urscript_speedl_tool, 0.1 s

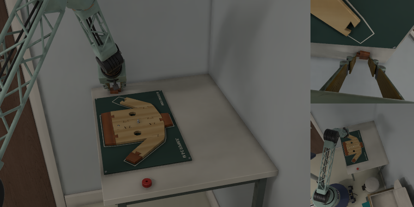R -225 869 1564, -7 73 68, -99 0 -10, 51. Base. Camera 903, -2 53 85, 100 3 0

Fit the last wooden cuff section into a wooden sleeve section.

speedl(in_tool([-0.020, 0.000, -0.021, 0.00, 0.00, 0.00]), a=5)
rq_move(200)
set_base([0.000, 0.000, 0.00])
